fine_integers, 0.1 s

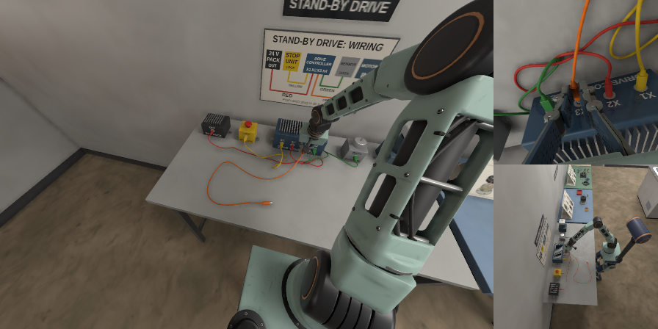R 588 26 60, 33 1 -94, 0 100 1, 13. Base. Camera -9 154 643, 59 16 -79, 25 -97 0
58842,2559,6037,-33,28030,118,1344,0,0,0

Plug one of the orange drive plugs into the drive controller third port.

58951,2531,6134,-43,27926,148,0,-11,-1,0
